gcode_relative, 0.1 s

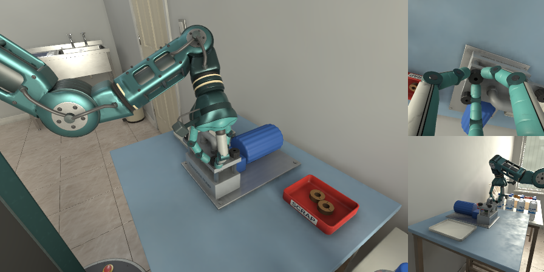R 463 258 135, 0 0 -100, -63 78 0, 23, tips 0 -20 152, 16 9 152, -19 11 153. Base. Camera 590 -107 435, -32 79 -52, 94 34 -6

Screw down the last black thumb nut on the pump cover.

G91 G1 X-0.4 Y0.4 Z0.3 A0.0 B0.0 C0.0 S25.7
M100 (middle) -2.1 1.6 0.6
